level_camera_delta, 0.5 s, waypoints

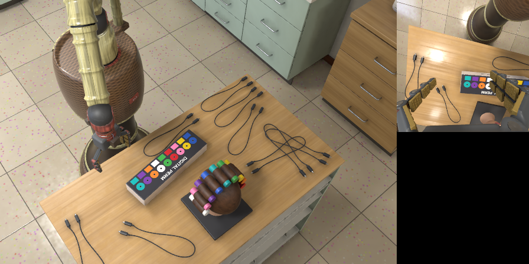R -287 1375 800, 0 100 0, 58 0 82, 132. Base. Camera 2437, 2 83 56, 100 -2 0

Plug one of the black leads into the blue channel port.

R500592500500500500500
